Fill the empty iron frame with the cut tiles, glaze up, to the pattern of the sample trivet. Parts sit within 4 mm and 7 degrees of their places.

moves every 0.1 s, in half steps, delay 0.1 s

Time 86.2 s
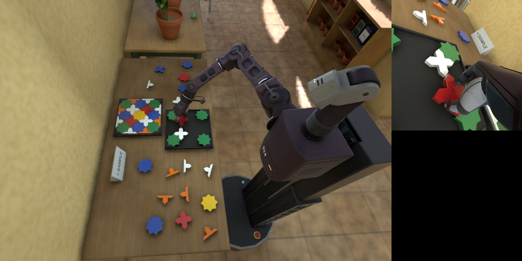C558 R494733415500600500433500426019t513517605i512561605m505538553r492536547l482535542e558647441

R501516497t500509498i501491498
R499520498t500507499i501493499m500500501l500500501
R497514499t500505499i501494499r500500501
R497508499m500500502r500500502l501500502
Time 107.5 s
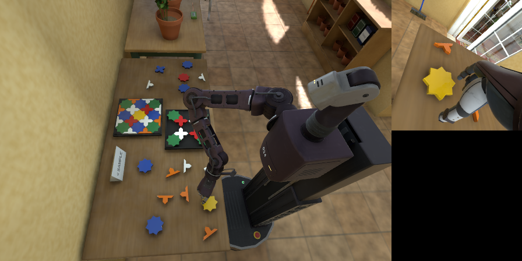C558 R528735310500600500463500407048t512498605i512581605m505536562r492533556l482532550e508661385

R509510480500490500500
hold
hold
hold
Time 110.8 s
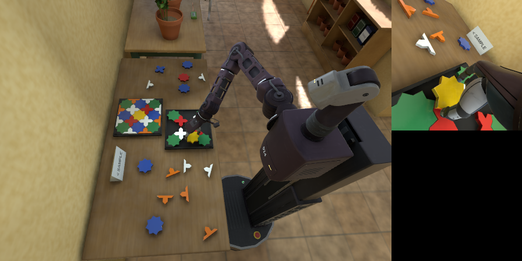C558 R508731394500600500411500455039t513504604i512573605m505538553r491536547l482535543e563644443

R482506564t500514499i501487499
R490506540t501521498i502480498
R495504515t501523498i502478497
Rt501519499i502481498
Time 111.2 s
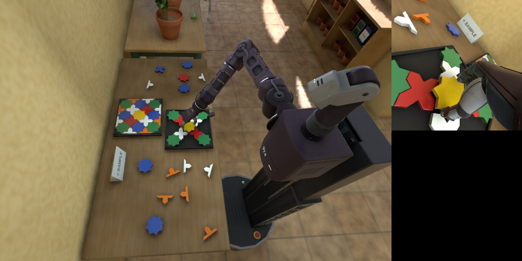C558 R504733406500600500410500457038t513505604i512573605m505538553r491536547l482535543e565643443

Rt500516500i501484499
Rt501513500i501488500
Rt500510500i500491500
R501502497t501514499i501487499
R499504496t501522498i501479498
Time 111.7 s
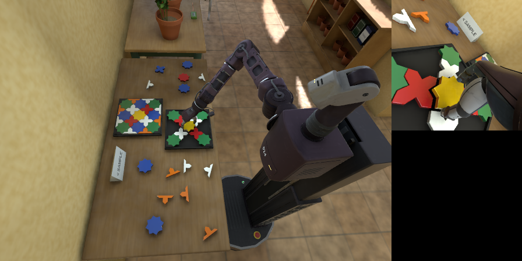C558 R504733406500600500410500457038t512504605i513573606m505538553r491536547l482535543e565643443

R499506496t502528496i503472495
R501506497t501525497i502475496
R500506500t501522498i502478497
R499506498t501515499i501485499
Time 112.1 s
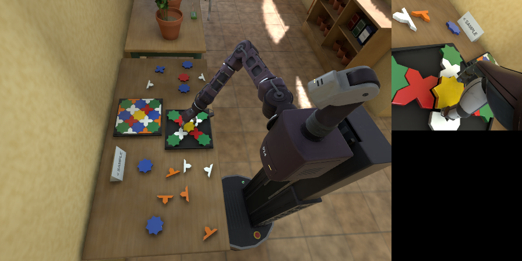C558 R504734406500600500410500457038t513505605i513572605m505538553r491536547l482535543e564644443

R501504497t500505500i500495500
Rt500499500i500501500
Rt500497500i500503500
Rt500496500i500505500
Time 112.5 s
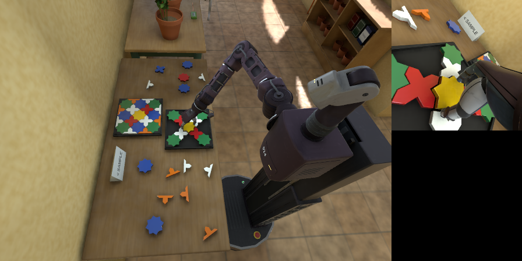C558 R504735406500600500410500457040t512503604i512574605m505538553r491536547l482535543e564644443

Rt500495500i500506500m500499504r500498502l500500501
Rt500498500i500504500m500498506r500499503l500499504
Rm500499507r500498506
Rm500500505l500499502
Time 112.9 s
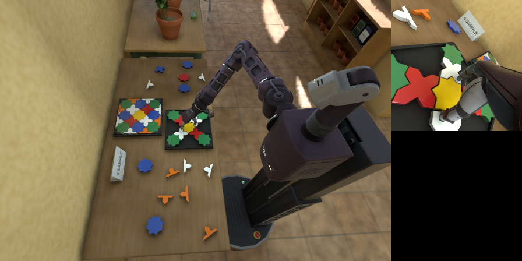C558 R504735406500600500410500457047t512498604i512580605m505536557r492535550l482534545e564644443

Rm500501504r500500503l500500501
Rr500500502l500500501
Rr500500502
Rl500500501
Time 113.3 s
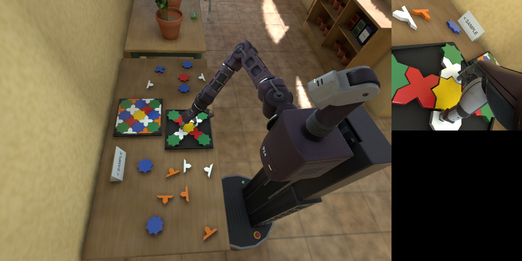C558 R504735406500600500410500457047t512499604i512580605m505537562r492534555l481534548e564644443

R499498496t500499500i500501500l500500501
R496490483
R491482465499498498500i500501500l501499502
R482486435499496498500
R473496408500496500500l501500501
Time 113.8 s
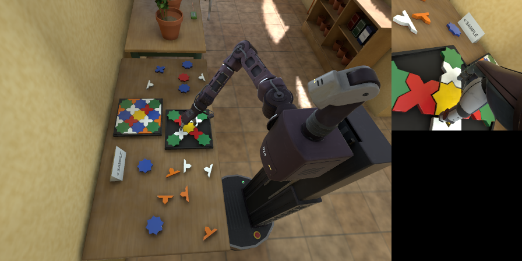C558 R503733401500600500410500456048t512498604i512581605m505537562r492534555l482533549e560645442

R468500389500496500500
R464500380500494500500
R465498377501494502500
R466498379500494500500
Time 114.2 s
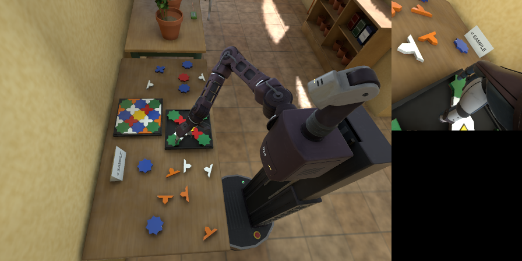C558 R496733377500600500412500453048t512498604i512581605m505537562r492534555l482533550e542651433

R466498379500494500500
R465500377500494500500e414526423
R467500376500492500500e417520413
R466498379499492503500e428520408
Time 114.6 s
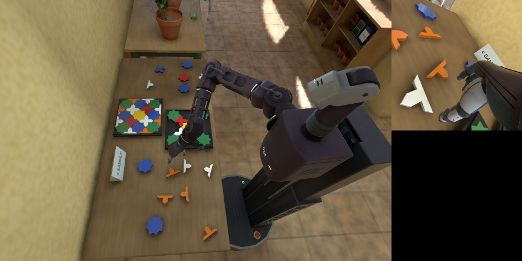C558 R488733350501600500414501449048t512498604i512581605m505537562r492534555l482533550e523657416

R466498379499494503500e438518405
R467498380500494500500e446518399
R468498378500494500500e453512395
R466498379499494503500e460506392
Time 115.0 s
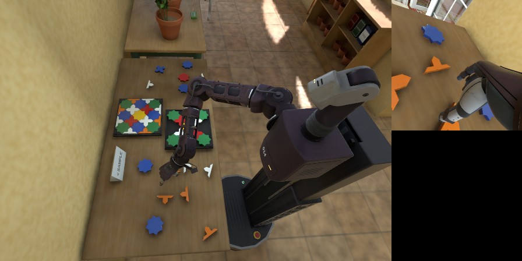C558 R481733323501600500417501444048t512498604i512581605m505537562r492534555l482533550e511661393

R466498379499494503500
R467498380500494500500
R471504385500494500500
R473512400499496503500
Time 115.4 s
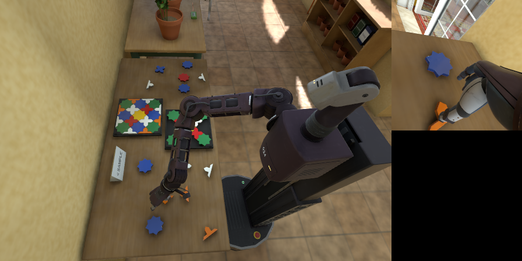C558 R474733296501600500420501441048t512498604i512581605m505537562r492534555l482533550e507662368

R480516429499496503500
R489514457e509506451
R495508482
hold
